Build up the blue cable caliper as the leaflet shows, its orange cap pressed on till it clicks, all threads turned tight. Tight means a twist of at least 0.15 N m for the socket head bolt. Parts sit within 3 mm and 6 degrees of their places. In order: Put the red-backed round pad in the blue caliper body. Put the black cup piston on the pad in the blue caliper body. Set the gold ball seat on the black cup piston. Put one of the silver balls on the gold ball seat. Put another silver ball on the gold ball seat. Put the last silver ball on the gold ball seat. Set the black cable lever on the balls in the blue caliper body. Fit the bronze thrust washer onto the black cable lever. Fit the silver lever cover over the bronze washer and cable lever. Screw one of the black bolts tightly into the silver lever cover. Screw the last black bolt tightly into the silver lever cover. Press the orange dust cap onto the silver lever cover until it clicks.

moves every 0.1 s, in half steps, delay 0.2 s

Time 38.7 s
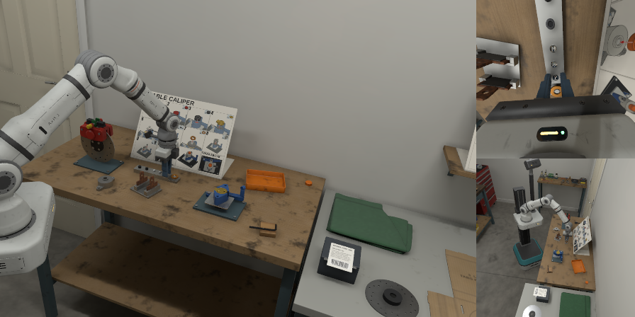C528 R447706589500600500531500595018e403587535

R500500500500500500482
hold
hold
hold
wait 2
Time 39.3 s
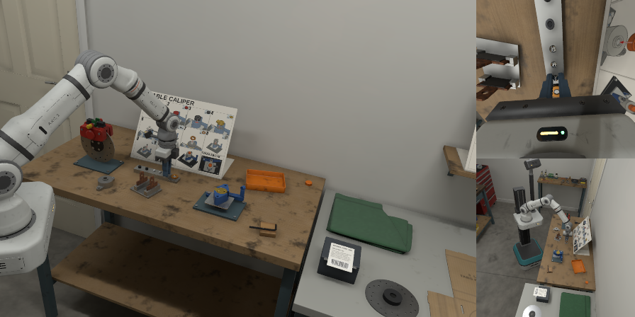C528 R447706589500600500531500595010e403587536

R501490498
R502476496
R514460489
R532450476500498500500
R555442463
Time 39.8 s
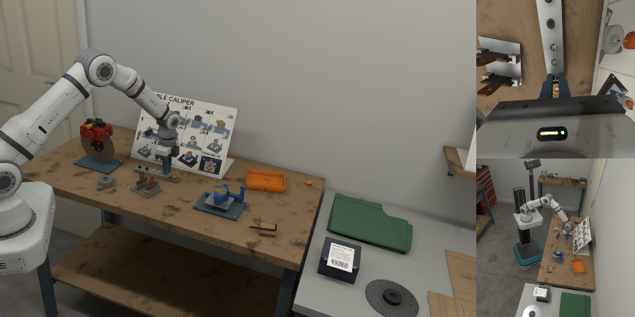C528 R449701588500600500531500595010e403584534

R574434448500498500500
R587440439500498500500
R597454433500496500500
R601474430
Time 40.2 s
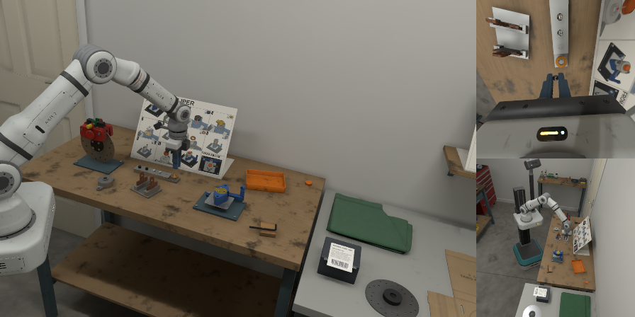C528 R463689578500600500529500596010e407580525

R604488427498496499500
R604496427
R604496427501496498500
R597496433
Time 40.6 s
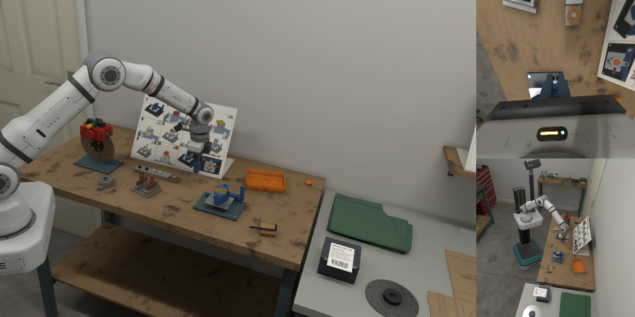C528 R485685563500600500527500596010e417584517

R584494440500498500500
R566500453498498499500
R547510465
R528518480
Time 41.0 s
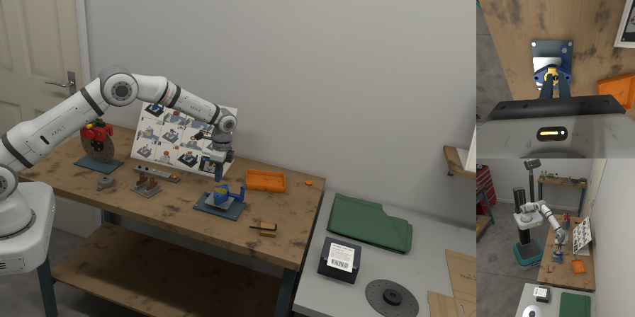C528 R503684550499600500525500597010e427591511

R513518493
R503514499
R498506499
hold
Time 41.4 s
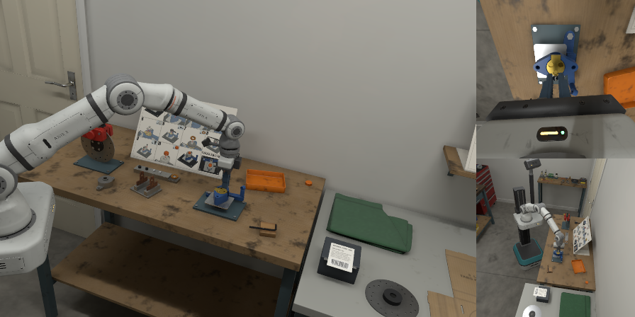C528 R507688548500600500525500597010e429595510

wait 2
R500502500
R500504500
R500508500
R500510500
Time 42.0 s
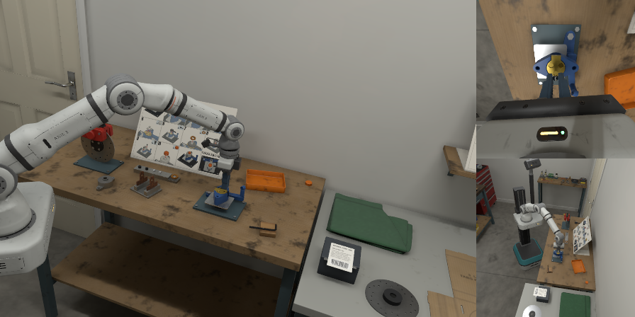C528 R507688547500600500525500597010e430595510

R500512500
R500512500
R500510500
R500508500
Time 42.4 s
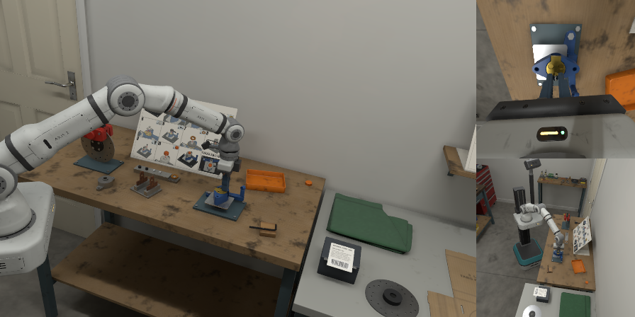C528 R507691548500600500525500597010e430596511

R500506500
hold
R498500499500500500510
R498500499500500500506
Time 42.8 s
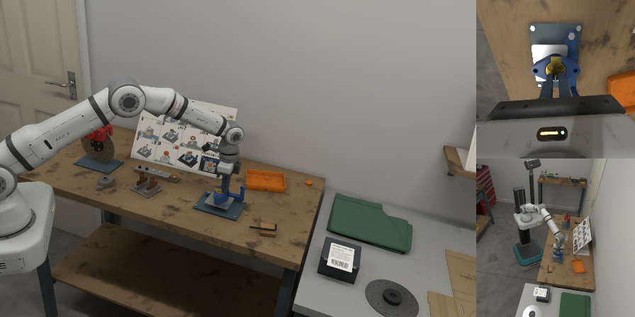C528 R507693548500600500525500597010e431597511

hold
hold
hold
hold
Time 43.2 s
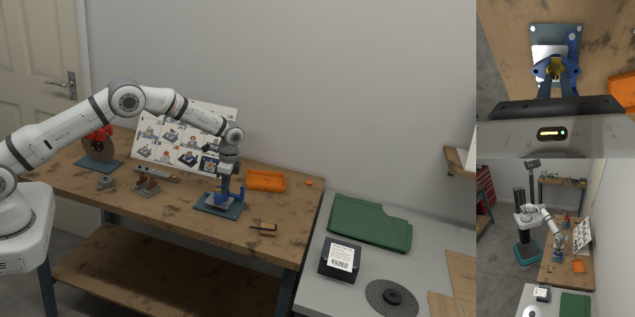C528 R507693547500600500525500597017e430597511

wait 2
R497486501
R493472505
R473470518500498500500
R451478531500494500500
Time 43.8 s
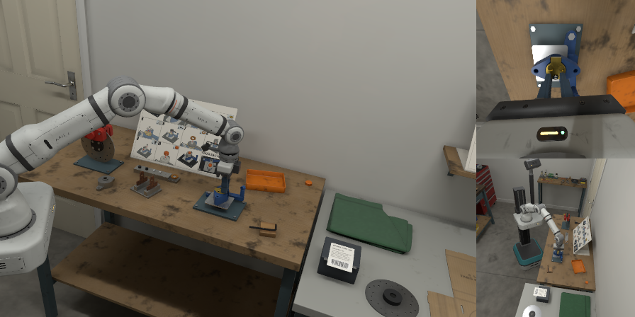C528 R506690548500600500525500597016e430595511

R428484549500488500500
R412488558500482500500
R406492562500478500500
R404496561500474500500
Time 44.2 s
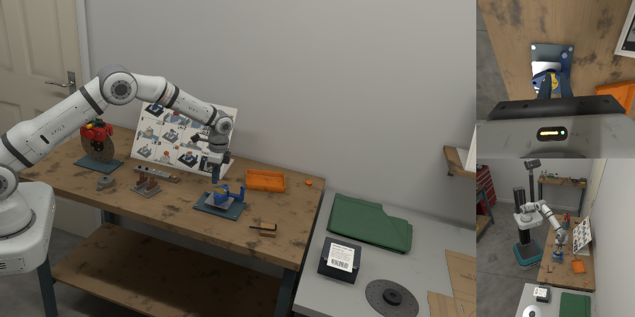C528 R492686557500600500517500599016e421587515

R405498564500472500500
R405500564502472501500
R405504564502472501500
R404512561499474502500
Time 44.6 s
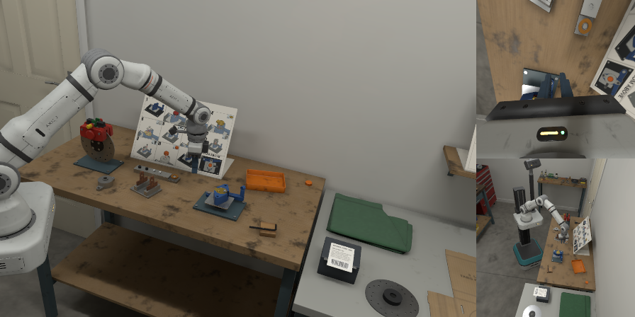C528 R472686571501600500497500600016e410580521

R407522560499476502500
R412530558500478500500
R423534550502482501500
R434532543502486501500
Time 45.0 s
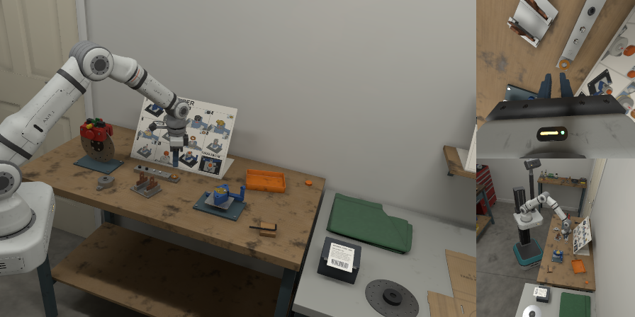C528 R453690584500600500479500598016e401578528

R451530531500490500500
R469528522
R484524510
R494518504
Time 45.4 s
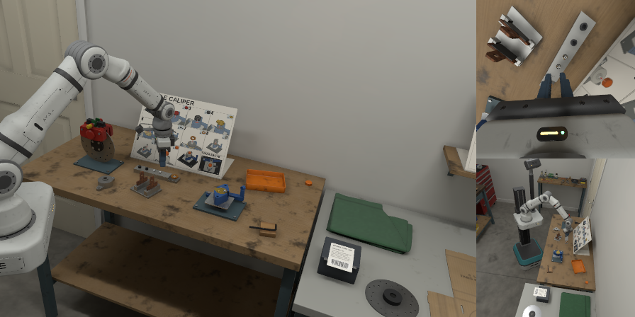C528 R442697591501600500471500596016e398580533

R500508500
R500502500
hold
hold
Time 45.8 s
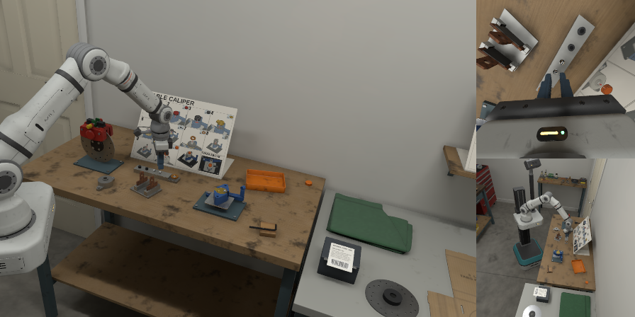C528 R441699591500600500471500596016e398582535

R498512499
R498522499
R498528499
R500524500
R500518500
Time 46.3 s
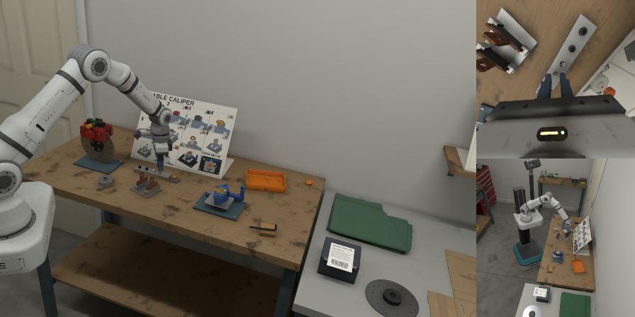C528 R441703591500600500471500596016e399583536

R500510500
R500506500
hold
hold
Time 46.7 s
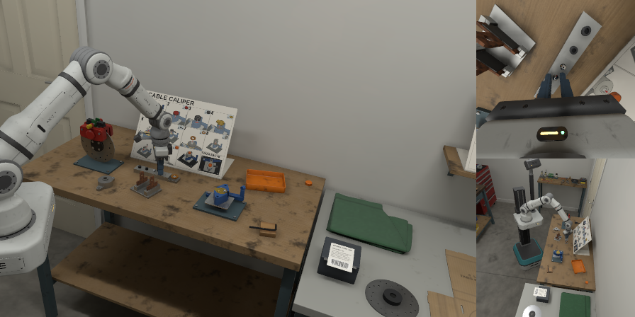C528 R441706591500600500471500596016e399585537

hold
R498498499500500500484
hold
R500500500
hold
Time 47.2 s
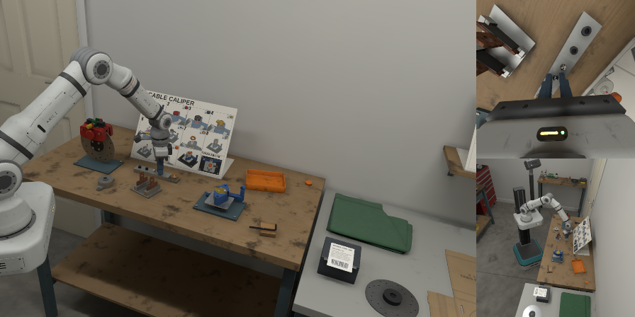C528 R440706591500600500471500596011e399585537

R500492500
R503480499
R512464490
R529454479
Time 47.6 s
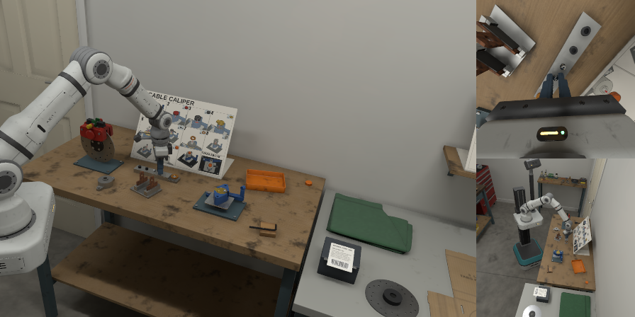C528 R441704591500600500471500596010e399584536

R547446465
R564440454
R575440446
R582450441
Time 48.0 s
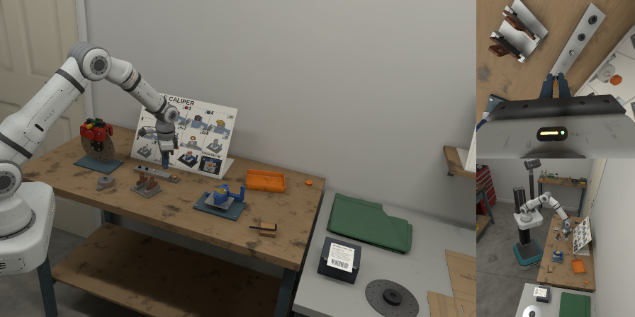C528 R450693585500600500471500596010e401579529

R586466436
R590482433500502500500
R590492433
R592496434
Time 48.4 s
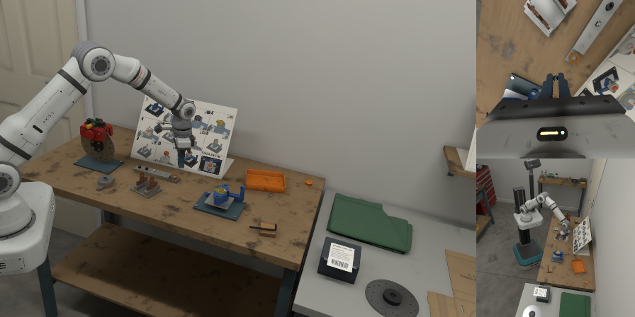C528 R468685571500600500472500596010e408578520

R593496433
R591496432
R585496438
R575496446498502499500
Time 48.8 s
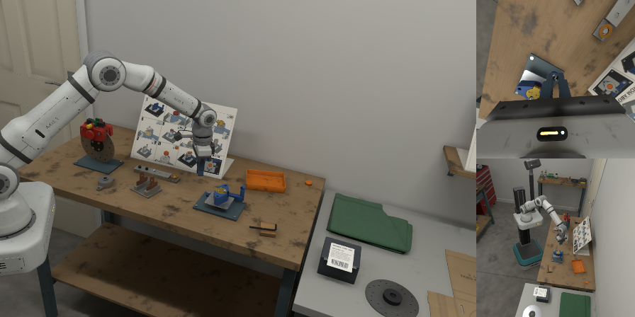C528 R487685557500600500472500596010e418582514

R558502457
R540512471
R524518483
R508518493
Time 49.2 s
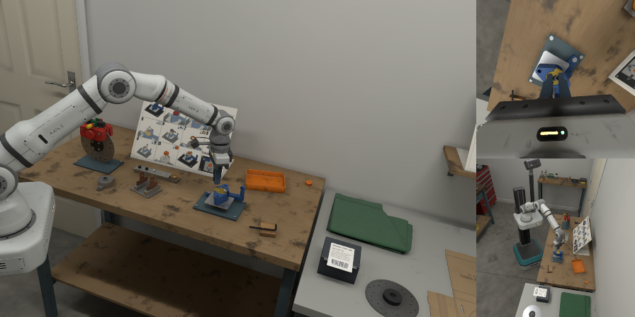C528 R500685547500600500473500596010e425588510

R501512498
hold
R500502500
hold
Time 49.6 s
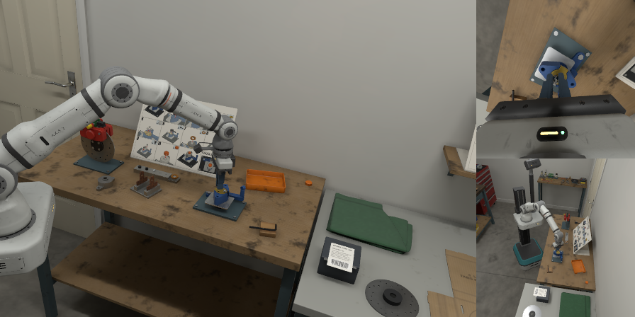C528 R501688546500600500473500596010e426590510

hold
R500500500
R500504500
R500508500
R500510500
R500510500
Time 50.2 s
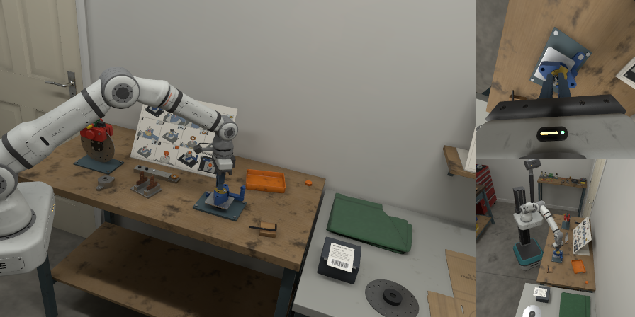C528 R502689547500600500473500596010e427591510

R500512500
R500510500
R500508500
R498506499
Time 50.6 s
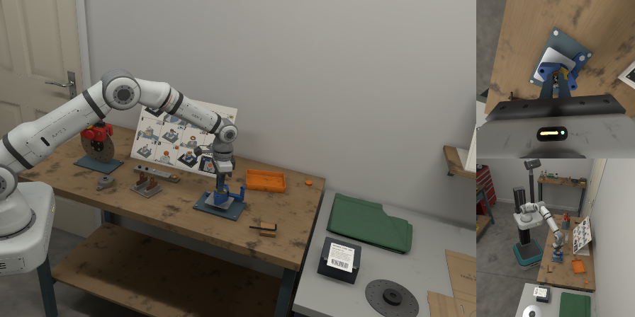C528 R502691547500600500473500596010e427592510

R498504499
R500502500500500500510
R500500500500500500506
hold
